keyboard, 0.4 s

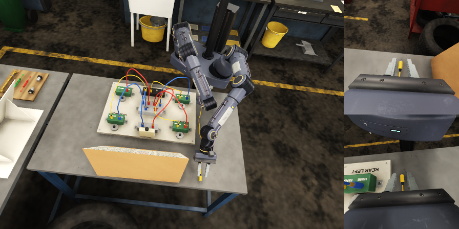R 318 1068 876, 6 71 70, 100 0 -9, 28. L 270 1068 372, -5 71 -70, -100 0 7, 28. Base. Camera 1108, 9 82 57, 99 -10 0

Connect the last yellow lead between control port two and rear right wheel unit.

R> a1 f23 w3 L> f23 w1
